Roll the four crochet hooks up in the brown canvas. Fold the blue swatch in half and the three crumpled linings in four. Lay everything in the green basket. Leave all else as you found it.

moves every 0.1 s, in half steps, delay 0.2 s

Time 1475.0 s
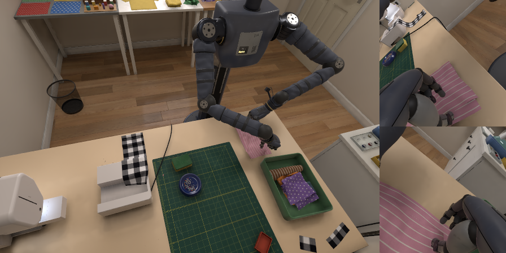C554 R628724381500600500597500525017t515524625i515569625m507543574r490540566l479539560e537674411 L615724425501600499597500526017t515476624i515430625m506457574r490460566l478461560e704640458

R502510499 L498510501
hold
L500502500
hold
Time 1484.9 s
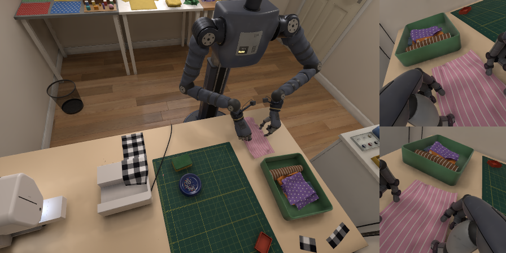C554 R603726397534593511531500405023t515521624i515573625m506544574r490540566l478539560e513694461 L631726407467593488469501595023t515480625i515427625m506457574r490459566l479461559e701663486

L500502500
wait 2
R501502502
R501514502 L497508499
R501524502 L496516500
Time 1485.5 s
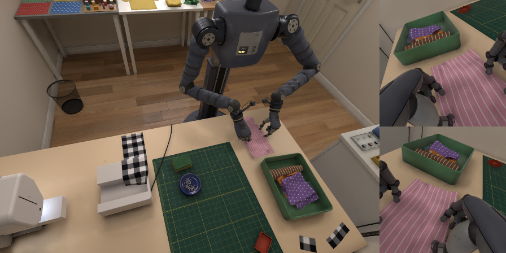C554 R603726397534593511531500405023t515521624i515573625m506544574r490540566l478539560e513694461 L631726407467593488469501595023t515480625i515427625m506457574r490459566l479461559e701664486

R501522502 L498510501
R501512502 L501500502
L500500500
L499504498
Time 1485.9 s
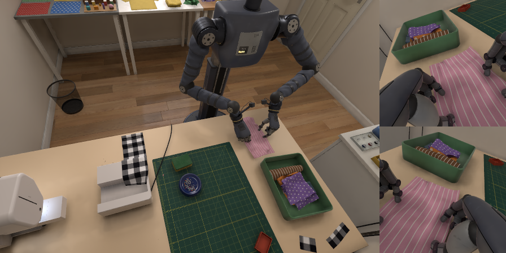C554 R603729397535593511531499405023t515521624i515573625m506544574r490540566l478539560e513694462 L631728407467593488469502595023t515480625i515427625m506457574r490459566l479461559e700665486

Ri499500500
Rt500499501
hold
hold
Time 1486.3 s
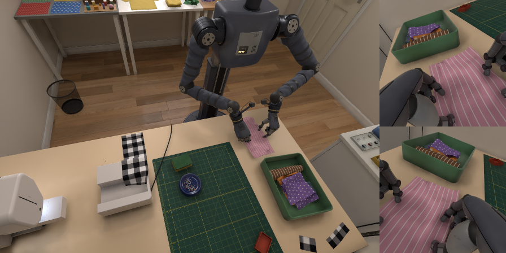C554 R603729397535593511531500405023t515521624i515573625m506544574r490540566l478539560e513694462 L630728407467593488469502595023t515480625i515427625m506457574r490459566l479461559e700665486

R499510503 L502502499
L499504498
R498508501 L499506498
Lt500499500
hold
Rt500498500i500500501
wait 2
R501510502t500498500
hold
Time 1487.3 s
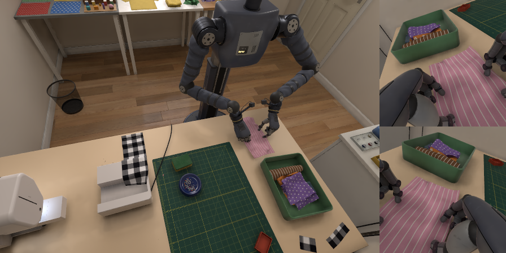C554 R603729397535593511531499405023t515520625i515573626m506544574r490540566l478539560e513694462 L630729407466593488469501595023t515480624i515427625m506457574r490459566l479461559e700665486

hold
R499508503t500505500i500493500 Lt500495500i500505500
hold
Ri500492499 Li500505500
Rt500505500i500491499 Lt500494500i500505500
R500510500 L502504499i500505500
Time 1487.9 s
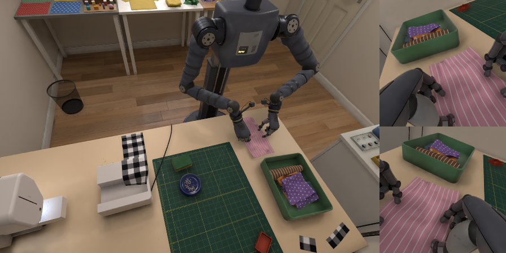C554 R603729397535593510531499405017t515524624i515569626m506544574r490540566l478539560e513694462 L630729407466593488469501595020t515479625i515431626m506457574r490459566l479461559e700665486

R500510500t499504500i500494500 Lt500494500i500505500
Rt499505500i500494500 Lt499494500i500506500
Rt499506500i500494500 Lt499493500i500506500
R498510501t500506500i501493500 L501506497t499493499i500506500
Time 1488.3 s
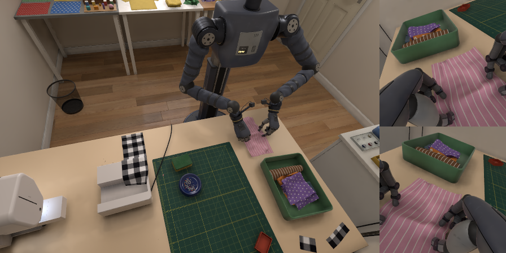C554 R603729398535593511531499405012t516526625i515562626m506544574r490540566l478539560e513694462 L630729407466593488469501595014t516475625i516436626m506457574r490459566l479461559e700665486

Rt499507500i501493500 Lt499492499i501506500
Rt499507499i501493499 Lt499492499i501506500
Rt499507499i501492498 Li501506500
Rt499508499i501492498 Lt499494499i501506499
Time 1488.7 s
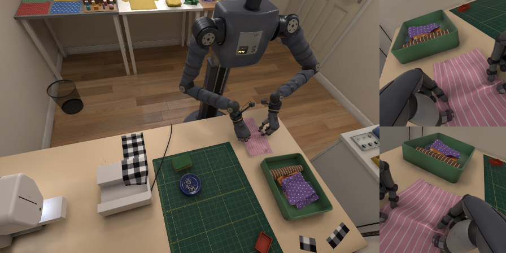C554 R603729398535593511531499405003t516532625i516556627m506544574r490540566l478539560e513694462 L630729407466593488469501595005t516469625i516443626m506457574r490459566l479461559e700665486

R500508500i501495499 Lt499494500i501506499
R499508498t499508499 Lt498494500i500506499
Rt499509499i501495499 L499506498t498495500
Rt499507498 Lt498493499
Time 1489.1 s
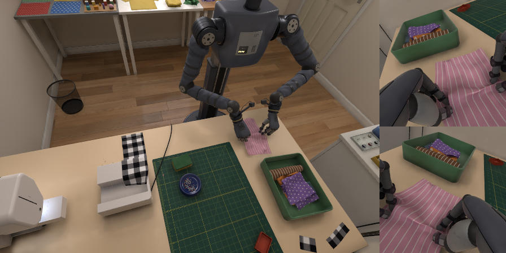C554 R603729398535593511531500405000t516534625i517551626m506544574r490540566l478539560e513694462 L630729407466593488469501595000t517464625i517450625m506457574r490459566l479461559e700665486

Rt499512496i501491497m500500498r500500498l501500498 L502506499t499491499i500501500
Rt500516495i502486495m500500497r500500497 Lt499491499
Rm500500497l501501497 Lt499491499
Rt500516495m500500497r500500497 Lt499493498
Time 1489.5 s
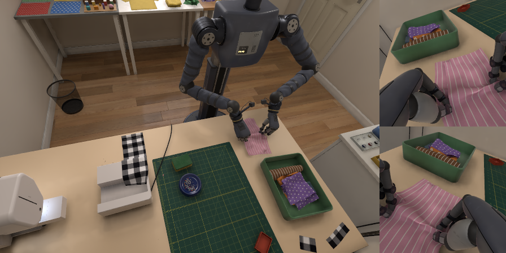C554 R603729398535593511531500405000t517536625i517551626m506544573r490540565l479539559e513694462 L630729407466593488469501595000t516461626i517449625m506457574r490459566l479461559e700665486

Rm500500497r500500497l501500497 L501508497t499489496i501508497m500500498r500500499l500500499
Rm500500497r500500497l500500498 Lt500483494i503514495m500500497r500500497l501500497
R499510498m500500497r500500497l500500498 L501506497m500500497
Rm500500497r500500497l500500498 Lt500483495m500500497r500500497
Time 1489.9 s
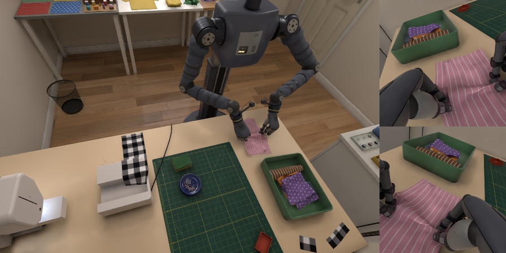C554 R603729398535593511531500405000t516536626i517550625m506544569r490540562l479540555e513694462 L630729407466593488469501595000t516460626i517449625m506457573r490459565l479461559e700665486

Rm500500497l500501498 Lm500500497r500500497l501500497
Rm500500497r500501498l500501498 L502506499m500500497
Rm500500497l500501498 Lt500482494i499514494m500500497r500500497
Rm500501498r500501499 Lm500500497r500500497l500500498
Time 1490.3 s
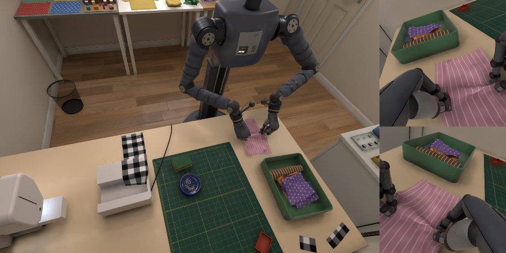C554 R603729398535593511531500405000t516536626i517550625m506544566r490540558l479540553e513694462 L630729407467593488469501595000t517459626i520450626m506457569r490460561l479461555e700665486

R499508498r499501499l500501499 Lm500500497
Rm500501499 L501508497m500500497r499499497l500499498
Rr500501499 Lm500500497
R499510498r500501499 L502506499m500499498l500499499
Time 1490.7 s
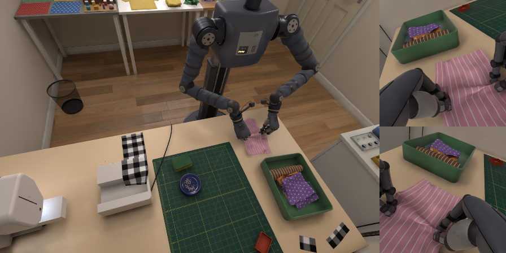C554 R603729398535593511531500405000t516536626i517550625m506545563r490541557l478541551e513694462 L630729407466593488469502595000t517459626i520449626m506457566r491460558l479461553e700665486

Lr500499499l500499499
Rr500502499 Lm500499499
Lr500498499l500499499
L501508497
R499508498
hold
R499510498 L502506499
hold
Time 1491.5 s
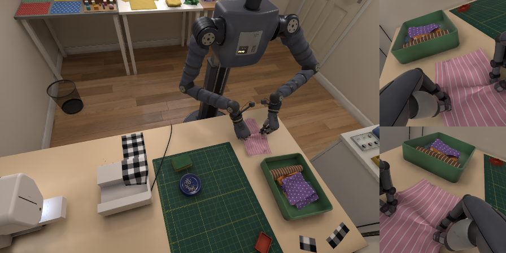C554 R603729398535593511531500405000t517535626i517550625m506545563r490543556l478542551e513694462 L630729407466593488469502595000t517458626i520449626m506455563r490457556l478459551e700665486

hold
hold
L501508497
R499508498
hold
R499510498
L502506499
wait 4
L501500497t499486496i499513495m500500501l500500501
L501492497t499500499i498501499m500501505r500502503l501502502
L501482497t499516499i497485500m500501509r500501505l501502505
L502478499t501516499i498480500m500499508r500502506l501502507
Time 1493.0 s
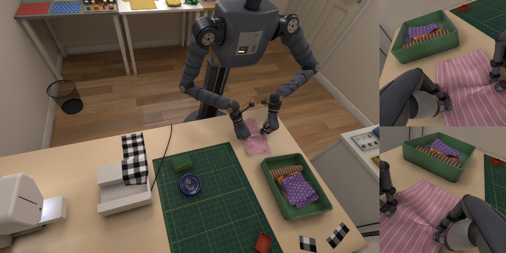C554 R603729398535593511531500405000t516535626i517550625m506545563r490543556l478542551e513694462 L630728407467593488469501595000t515458626i518449626m506455563r490457556l478459551e700665486

L504478498t500518499i498479500m500500506l500501506
L508482494t500511499r500500502
L509486491r500500502
L509490491m500500501r500500502l500500501
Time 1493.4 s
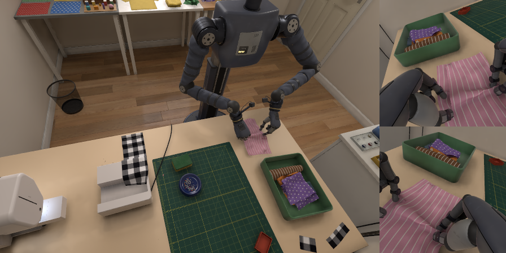C554 R603729398535593511531500405000t516535626i517550625m506545563r490543556l478542551e513694462 L631724406467593488469502595018t515476625i516430626m506456573r490459562l479461558e701663486

L507494492r500501503
Li500500499r500500502
L503502496
hold
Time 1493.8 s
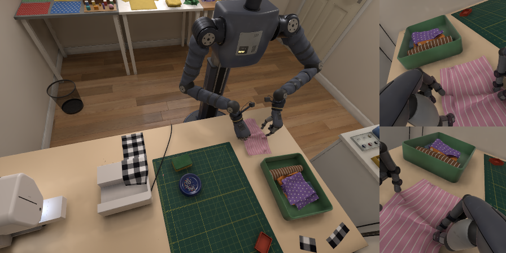C554 R603729398535593511531500405000t516535626i517550625m506545563r490543556l478542551e513694462 L632722405467593488469501595023t515479624i515427626m506456574r490460565l478461559e702662485

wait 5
L501502497
hold
hold
L499500498
Rt500519494i503485494
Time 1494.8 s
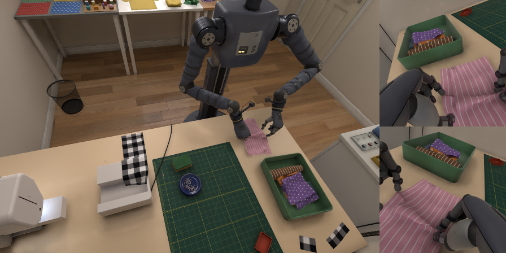C554 R603729398535593511531500405000t516535626i517550625m506545563r490543556l478542551e513694462 L632722405467593488469502595023t515479624i515427625m506456574r490459566l478461559e702662485

Rt501525490i504478490
Rt501526489i504477489
hold
R500508500t501527489i504477489
R500506500 L502498499
R500502500 L502496499
R500494500 L503494501
R500486500 L504492500
R500478500t500524491i503480491 L505488502
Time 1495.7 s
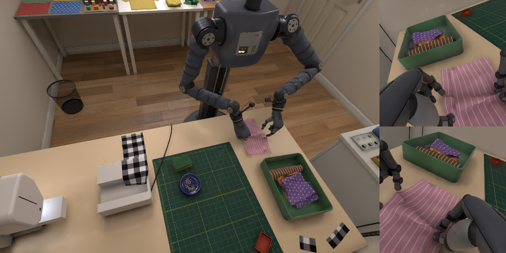C554 R603729398534593511531500405000t517535625i517550625m506545563r490543556l478542551e513694462 L633721404467593488469501595023t515479624i515427625m506456574r490459566l478461559e702662485

R500474500t500517495i502487495 L505486502
R500474500t499515496i501489496 L505486502
R500474500 L505486502
R500478500 L504488503
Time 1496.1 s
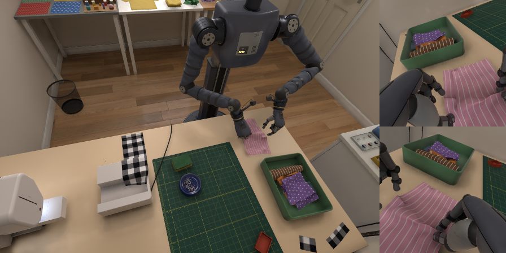C554 R603724398534593511531500405000t517535626i517550625m506545563r490543556l478542551e513694461 L634719405467593488469502595023t515479624i515427625m506456574r490459566l478461559e704660486

R500480500 L504490503
R500486500t500515495i502488495 L503492501
R500490500
L500498500
